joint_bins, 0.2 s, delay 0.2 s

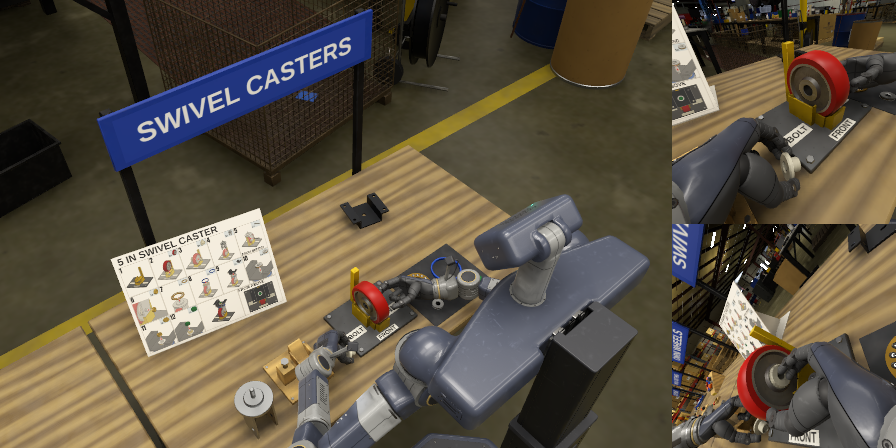R joints 100 28 -124 97 112 -30 5, 424 -24 86, 0 100 -3, 98 0 -21, 48, tips 15 15 124, 24 78 125, 6 78 125, -10 40 66, -21 39 60. L joints 81 68 -121 104 99 -25 -8, 394 148 26, -16 -50 -85, -91 41 -7, 32, tips 15 -23 124, 23 -68 125, 6 -71 125, -10 -40 63, -21 -39 57. Torso joints 572. Base. Camera -303 736 1472, 55 -43 -72, -63 -78 -1

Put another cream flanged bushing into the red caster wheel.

127 128 128 129 128 128 129 130 128 128 128 128 128 128 128 128 128 128 128 128 128 128 128 123 141 133 136 129 129 143 40 128 128 128 128 128 128 128 129 127 128 128 126 128 128 127 127 128 128 128
